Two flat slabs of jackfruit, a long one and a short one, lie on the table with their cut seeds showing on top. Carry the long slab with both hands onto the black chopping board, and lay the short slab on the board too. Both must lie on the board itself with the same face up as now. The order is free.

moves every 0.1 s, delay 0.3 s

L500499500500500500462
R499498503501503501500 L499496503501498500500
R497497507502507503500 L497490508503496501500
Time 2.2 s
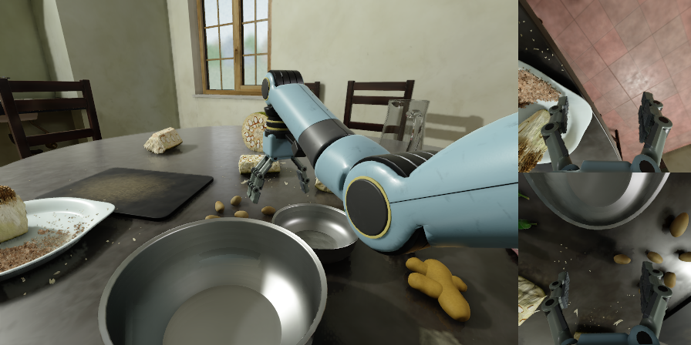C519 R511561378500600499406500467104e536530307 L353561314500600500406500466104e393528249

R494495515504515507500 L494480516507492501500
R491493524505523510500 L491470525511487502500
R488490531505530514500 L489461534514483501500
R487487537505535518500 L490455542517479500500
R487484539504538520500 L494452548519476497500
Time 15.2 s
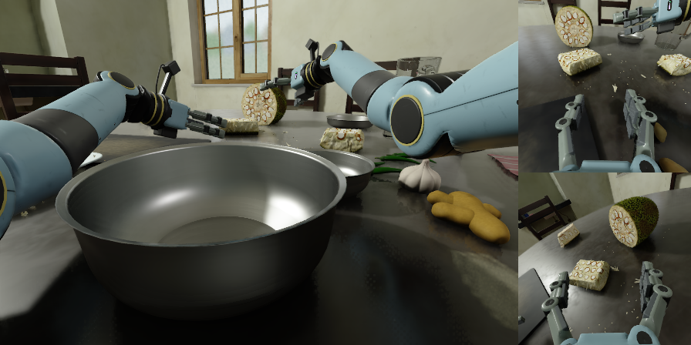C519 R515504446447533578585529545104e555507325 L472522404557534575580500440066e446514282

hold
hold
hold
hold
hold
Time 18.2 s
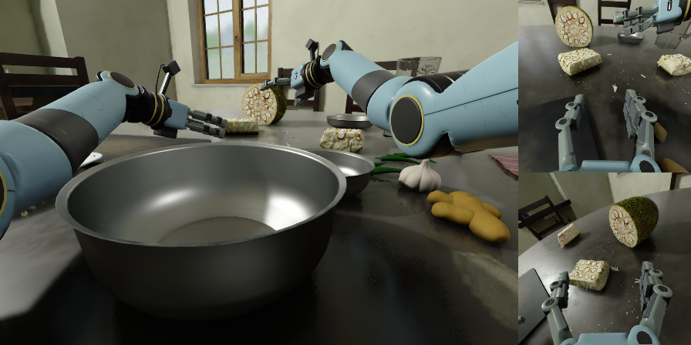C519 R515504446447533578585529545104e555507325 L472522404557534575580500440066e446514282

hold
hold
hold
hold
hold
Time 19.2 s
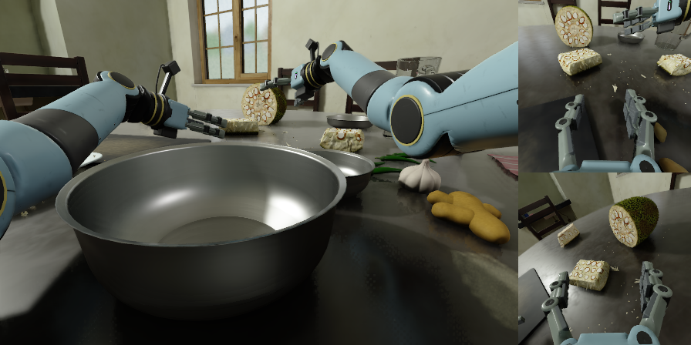C519 R515504446447533578585529545104e555507325 L472522404556534575580500440066e446514282

hold
hold
hold
hold
hold
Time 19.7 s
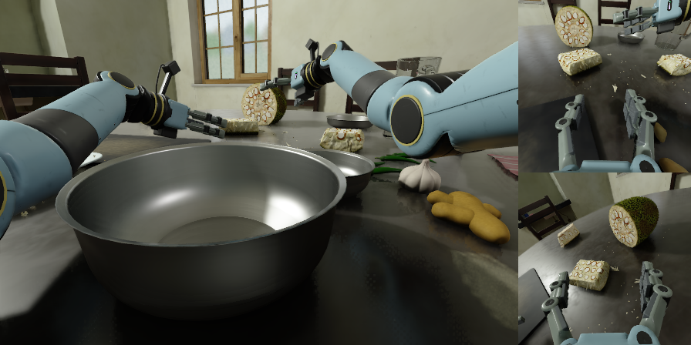C519 R515504446447533578585529545104e555507325 L472522404556534575580500440066e446514282

hold
hold
hold
hold
hold
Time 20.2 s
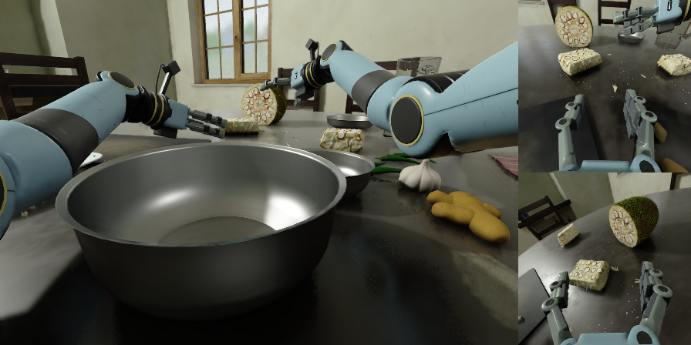C519 R515504446447533578585529545104e555507325 L472522404556534575580500440066e446514282

hold
hold
hold
hold
hold
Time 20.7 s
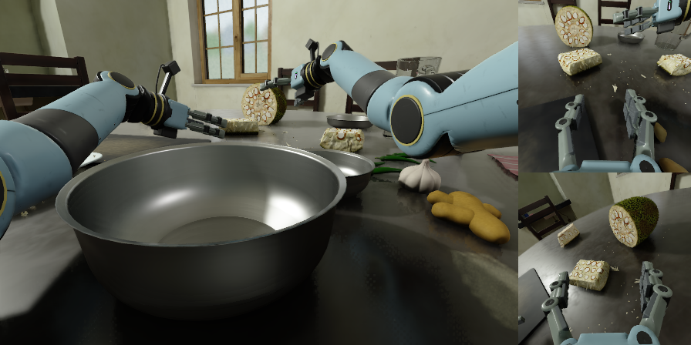C519 R515504446447533578585529545104e555507325 L472522404556534575580500440066e446514282

hold
hold
hold
hold
hold
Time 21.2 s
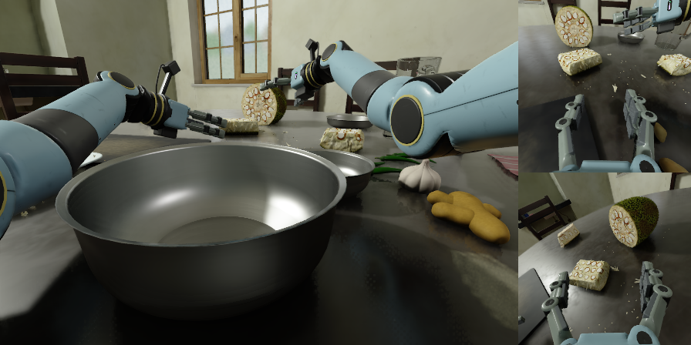C519 R515504446447533578585529545104e555507325 L472522404556534575580500440066e446514282

hold
hold
hold
hold
hold
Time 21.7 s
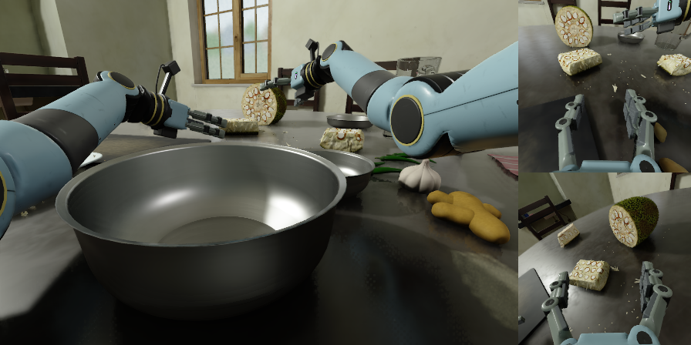C519 R515504446447533578585529545104e555507325 L472522404556534575580500440066e446514282

hold
hold
hold
hold
hold
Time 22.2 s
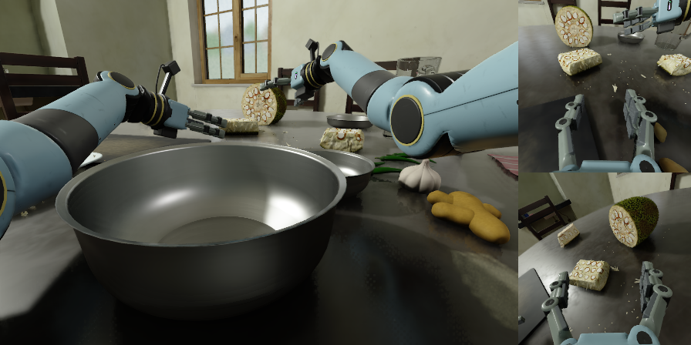C519 R515504446447533578585529545104e555507325 L472522404556534575580500440066e446514282

hold
hold
hold
hold
hold
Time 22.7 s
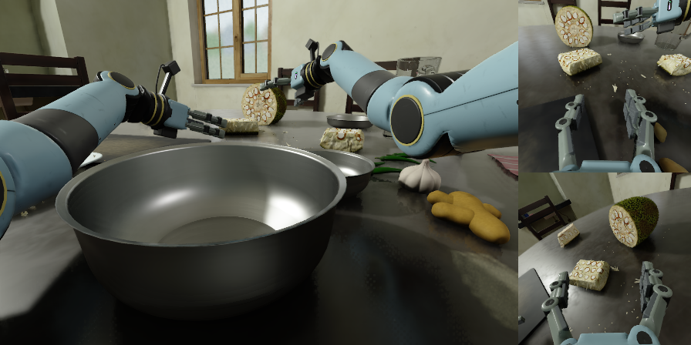C519 R515504446447533578585529545104e555507325 L472522404557534575580500440066e446514282

hold
hold
hold
hold
hold
